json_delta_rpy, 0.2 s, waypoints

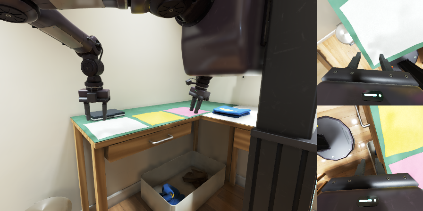R 316 -205 867, 23 11 -97, 95 -22 20, 28. L 467 269 873, 11 -3 -99, -56 -83 -4, 56. Base. Camera -169 450 1031, 76 -63 -17, -64 -77 0

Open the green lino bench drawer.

{"right": {"position": {"x": 1.9, "y": 30.2, "z": -10.6}, "rotation": {"roll": 2.4, "pitch": -1.0, "yaw": 3.5}}, "left": {"position": {"x": 7.8, "y": -2.3, "z": 0.4}, "rotation": {"roll": 0.5, "pitch": 0.8, "yaw": -8.5}}}
